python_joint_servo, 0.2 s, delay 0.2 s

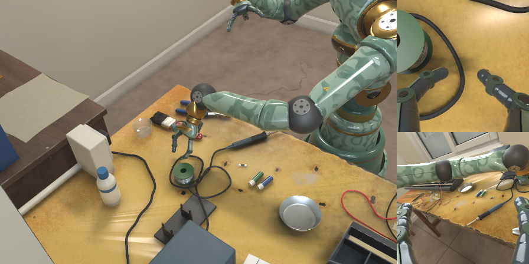R joints 24 41 -4 123 118 -66 66, 346 -86 240, 7 99 -7, 92 -9 -37, 83, tips 0 -50 96, 0 49 97. L joints 69 26 -69 69 -149 77 -15, 574 176 26, 48 29 -83, 52 -86 0, 24, tips 0 18 96, 0 -17 97. Torso joints 300. Camera 545 890 792, -3 -72 -70, -99 11 -7
right.servo_j([0.426, 0.709, -0.076, 2.138, 2.061, -1.154, 1.144])
right.gripper.move(0.083)
right.move_thumb(0.000, -0.050, 0.096)
right.move_index(0.000, 0.049, 0.097)
left.servo_j([1.198, 0.452, -1.209, 1.198, -2.598, 1.336, -0.269])
left.gripper.move(0.024)
left.move_thumb(0.000, 0.018, 0.096)
left.move_index(0.000, -0.017, 0.097)
torso.move(0.300)

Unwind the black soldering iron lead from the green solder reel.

left.servo_j([1.178, 0.432, -1.220, 1.143, -2.613, 1.285, -0.267])
left.gripper.move(0.008)
left.move_thumb(0.000, 0.009, 0.096)
left.move_index(0.000, -0.009, 0.097)
